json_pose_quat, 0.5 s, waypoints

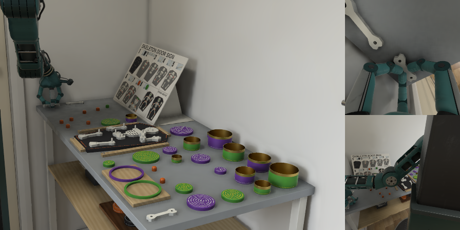R -49 545 2, -2 3 -100, -54 -84 -2, 8, tips 0 -8 136, 18 10 136, -7 4 136. Base. Camera 658 -1321 593, -9 95 -30, 99 10 4
{"arm": {"position": [-0.049, 0.545, 0.002], "rotation": [0.013, -0.959, 0.281, 0.016], "gripper": 0.008, "thumb": [0.000, -0.008, 0.136], "index": [0.018, 0.010, 0.136], "middle": [-0.007, 0.004, 0.136]}, "base": [0.000, 0.000, 0.000]}

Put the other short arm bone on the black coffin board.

{"arm": {"position": [0.010, 0.507, 0.041], "rotation": [0.006, -0.941, 0.337, 0.006], "gripper": 0.000, "thumb": [0.000, -0.007, 0.135], "index": [0.014, 0.008, 0.134], "middle": [-0.004, 0.002, 0.133]}, "base": [0.000, 0.000, 0.001]}
